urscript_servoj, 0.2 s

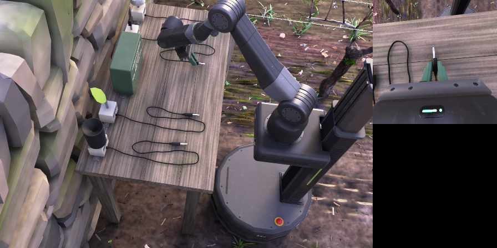R joints 25 60 69 -12 77 -18, 472 -315 37, -48 1 -88, 3 100 -1, 13. Torso joints 470. Base. Camera 444 813 1334, 2 -52 -86, -99 -12 5
servoj([0.4443, 1.0432, 1.2112, -0.2028, 1.3481, -0.3222])
rq_move(225)
set_torso([0.470])
set_base([0.000, 0.000, 0.0000])

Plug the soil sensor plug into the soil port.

servoj([0.4564, 1.0255, 1.1392, -0.0912, 1.4738, -0.1505])
rq_move(254)
